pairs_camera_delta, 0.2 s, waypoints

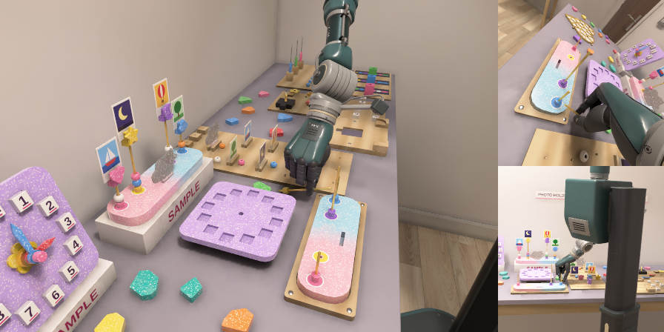R 128 46 700, 0 86 51, -55 43 -72, 0, tips 15 38 125, 17 53 126, 6 45 66, -10 42 59, -22 41 53. Base. Camera 1255, 1 -85 -52

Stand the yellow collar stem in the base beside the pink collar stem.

position x=+1 y=+4 z=+3 rotation rx=+0.0 ry=+0.3 rz=+0.6 grip=+1 thumb thumb_x=+1 thumb_y=+5 thumb_z=-1 index index_x=+1 index_y=-5 index_z=-1 middle middle_x=+0 middle_y=-1 middle_z=+1 ring ring_x=+0 ring_y=+0 ring_z=+1 little little_x=+1 little_y=-1 little_z=+1 | base forward=+0 left=+0 turn_left=+0.0
